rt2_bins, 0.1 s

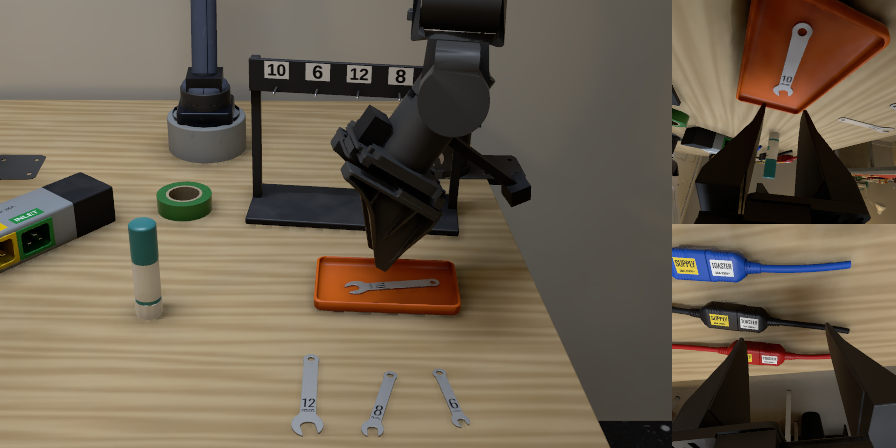R 398 -298 130, -1 -5 -100, -4 100 -5, 75. L 346 192 47, 6 -54 -84, 100 10 0, 34. Camera 1103 91 492, -87 6 -48, 6 100 3

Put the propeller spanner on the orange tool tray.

0 128 128 128 128 128 128 0 130 128 141 136 129 128 139
